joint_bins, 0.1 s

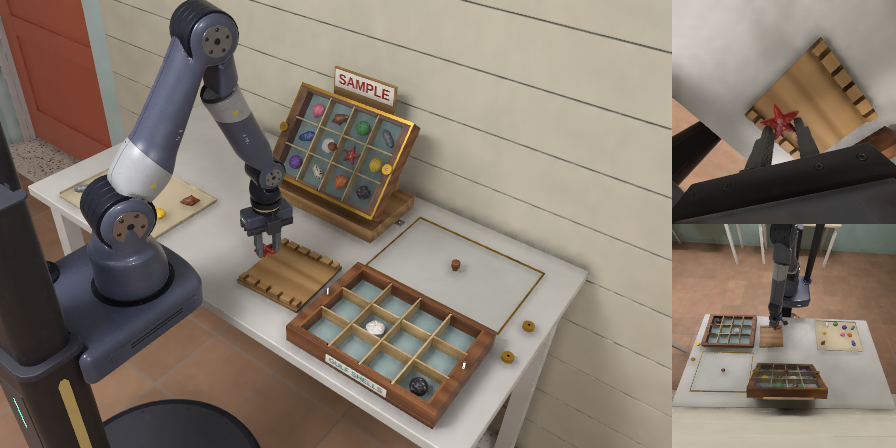R joints 17 39 117 2 24 -85, 365 -87 888, 0 1 -100, 92 -39 0, 31. Torso joints 575. Base. Camera -460 -880 1840, 64 47 -61, 61 -79 3

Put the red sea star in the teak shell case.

141 130 121 127 133 113 60 128 128 128 128
